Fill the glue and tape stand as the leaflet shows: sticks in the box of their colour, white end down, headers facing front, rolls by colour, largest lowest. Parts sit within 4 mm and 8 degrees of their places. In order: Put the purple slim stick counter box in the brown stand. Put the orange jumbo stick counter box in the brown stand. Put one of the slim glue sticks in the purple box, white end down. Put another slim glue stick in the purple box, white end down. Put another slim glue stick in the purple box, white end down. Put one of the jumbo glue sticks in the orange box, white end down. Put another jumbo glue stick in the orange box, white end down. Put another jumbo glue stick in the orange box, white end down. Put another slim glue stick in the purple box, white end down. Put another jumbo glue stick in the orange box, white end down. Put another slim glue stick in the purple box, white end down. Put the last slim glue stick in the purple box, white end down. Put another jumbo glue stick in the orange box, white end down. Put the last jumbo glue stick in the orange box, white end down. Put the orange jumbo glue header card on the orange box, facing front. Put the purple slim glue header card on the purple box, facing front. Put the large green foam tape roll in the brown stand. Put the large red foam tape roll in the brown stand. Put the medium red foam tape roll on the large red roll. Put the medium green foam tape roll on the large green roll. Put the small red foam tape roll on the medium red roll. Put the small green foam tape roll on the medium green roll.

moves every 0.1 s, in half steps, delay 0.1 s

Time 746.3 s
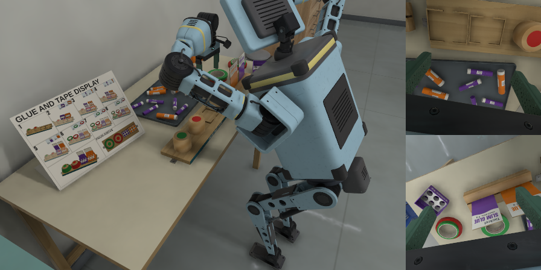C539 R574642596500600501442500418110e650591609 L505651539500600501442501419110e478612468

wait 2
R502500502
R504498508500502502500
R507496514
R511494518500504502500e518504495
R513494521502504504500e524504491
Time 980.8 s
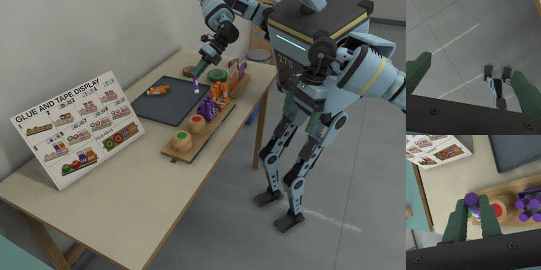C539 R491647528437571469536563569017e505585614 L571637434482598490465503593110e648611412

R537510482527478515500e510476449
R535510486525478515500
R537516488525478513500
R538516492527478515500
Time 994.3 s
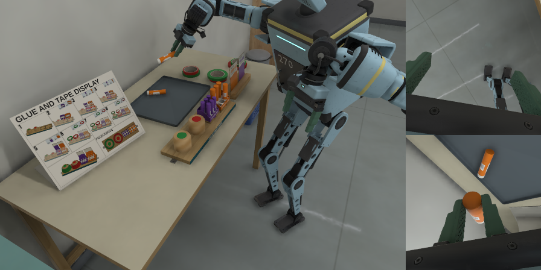C539 R465649589446584508551540424023e515616658 L571637434482598490465503593110e648611412

R560474459531482488500
R562482455531482488500e465466434
R564488455531482487500e471450431
R566492455529482487500e479440429
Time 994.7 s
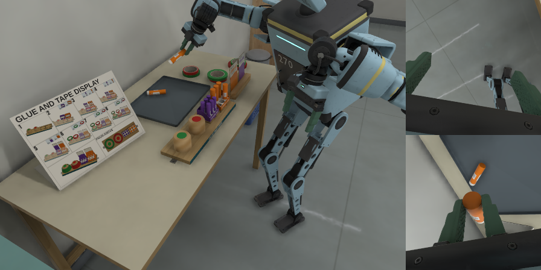C539 R478644580451585522565551444023e507610645 L571637434482598490465503593110e648611412

R568496455529482487500e482436425
R568498453527482485500e488434416
R568504455529482483500e496438412 Le500498500
R566498455527482483500e506434410
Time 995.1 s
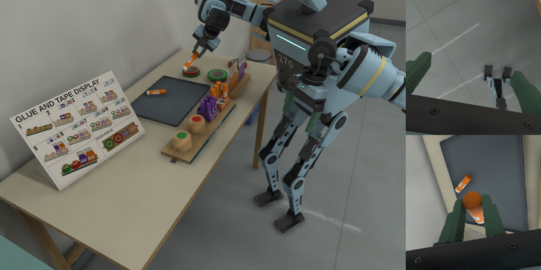C539 R493643570457584534577554466023e504596628 L571637434481598490465503593110e648611412

R566506457527484483500e510444407
R564502457527484483500e520440405
R562508459527482481500e526446407
R560512461525482479500e530456410
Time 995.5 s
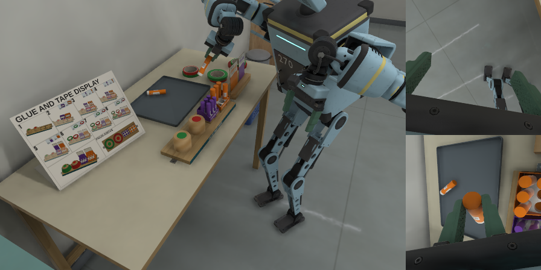C539 R508644561463580547587548487023e506582608 L571637434481598490465503593110e648610412

R556514463525484479500e532464414
R552518465525484479500e530480414
R549524468525484477500e530490416
R545526472525486477500e524504423
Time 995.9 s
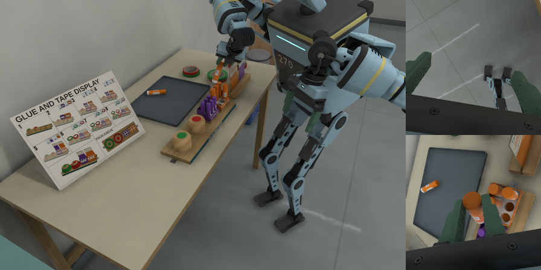C539 R520647553469575558594533507023e513575588 L571637434482598490465503593110e648611412

R541532476525486477500e517518429
R537540478523484477500e519522431
R527548485523486477500e511532439
R516556493523488477500e496550452
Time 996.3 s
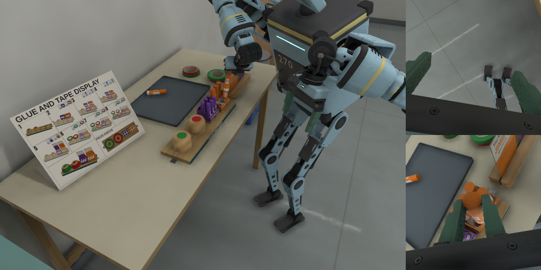C539 R528655547474569568596514523023e518577572 L571637434482598490465503594110e648611412

R484558509515490481500e483548481
R457554522508494490500
R455540524
R467522518
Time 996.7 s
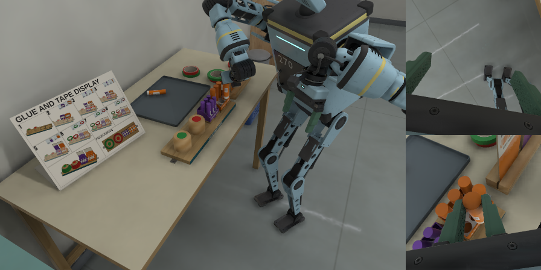C539 R524667550478564574596500529023e515587566 L571637434482598490465503594110e648611412

R482510509
hold
hold
R500500500
R500502500
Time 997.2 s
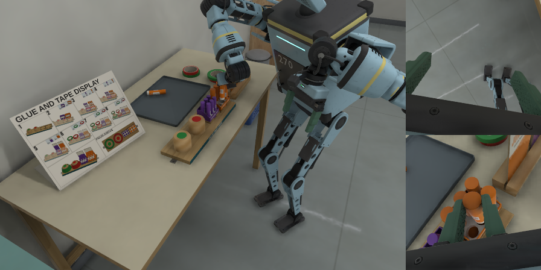C539 R520669551478564573596500529023e513589569 L571637434481598490465503593110e648611412

R500512500
R500520500500500498500
R500518500
R500512500
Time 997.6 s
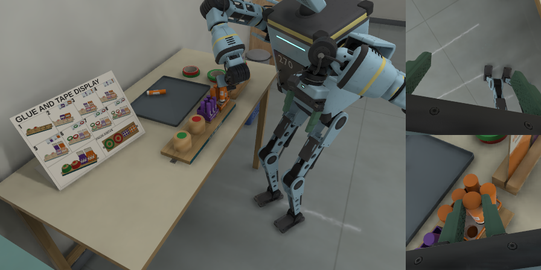C539 R520672552478564573596499529023e512591568 L571637434481598490465503593110e648611412

R500508500
R500508500
R500508500
R500508500
